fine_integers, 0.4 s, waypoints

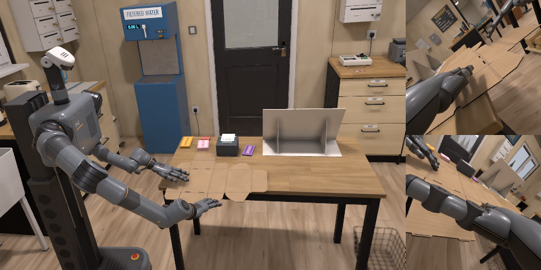R 622 -161 787, 7 21 -97, 55 81 22, 96, tips 124 1 32, 33 143 96, 6 153 101, -22 144 97. L 437 102 784, 22 -1 -98, -98 4 -22, 22, tips 58 -104 74, 33 -143 96, 6 -141 113, -22 -144 97. Base. Camera 806 -1220 1725, -12 89 -44, 99 9 -8
62167,-16094,78687,9028,29781,3518,9600,12388,107,3177,3332,14275,9648,560,15258,10124,-2185,14398,9720,43650,10215,78426,-20648,21517,-2355,2172,5808,-10354,7352,3335,-14283,9586,560,-14069,11334,-2187,-14415,9694,0,0,0

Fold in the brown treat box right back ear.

62210,-16076,78599,9030,29795,3513,9600,12422,45,3121,3299,14322,9591,560,15261,10119,-2218,14375,9777,43690,10278,77907,-20815,21661,-2118,2362,5799,-10308,7353,3362,-14276,9591,360,-14524,10926,-2185,-14378,9731,14,0,0
